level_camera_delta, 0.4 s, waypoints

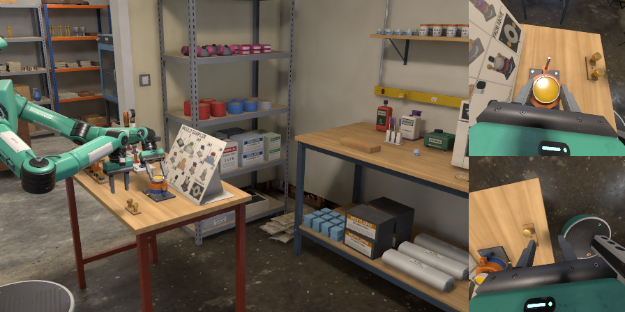R -466 661 1646, -2 100 0, -81 -1 -59, 48. L -353 691 1884, 32 77 -55, -86 0 -51, 55. Base. Camera 788, 0 30 95, 100 0 0

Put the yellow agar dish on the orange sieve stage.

R500500500500500500500 L501509500500500500496 B500500500
